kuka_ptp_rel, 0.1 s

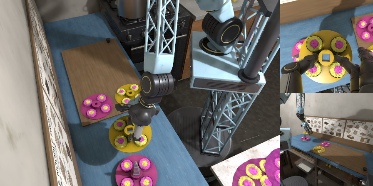R joints -29 32 37 127 107 -34 19, 406 461 199, 33 8 -94, 25 -97 1, 44, tips 0 -35 176, 30 99 175, 0 31 178, -30 99 175. Torso joints 585. Base. Camera 294 915 947, 11 -66 -75, -99 -15 -1

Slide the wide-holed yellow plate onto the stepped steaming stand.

PTP_REL {A1 -2.04, A2 1.67, A3 0.27, A4 -2.59, A5 1.24, A6 -2.22, A7 0.13}
GRIP(28.8)
